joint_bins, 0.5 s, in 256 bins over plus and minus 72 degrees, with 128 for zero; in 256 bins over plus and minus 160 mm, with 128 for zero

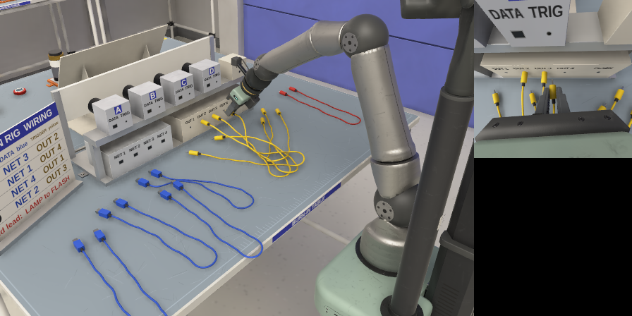R joints 11 19 1 104 26 23 -37, 652 -74 83, 61 6 -79, 10 -100 0, 13. Torso joints 408. Base. Camera -270 861 752, 58 -60 -54, -73 -68 -2

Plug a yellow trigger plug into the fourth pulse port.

129 133 126 126 128 124 131 0 128 128 128 128
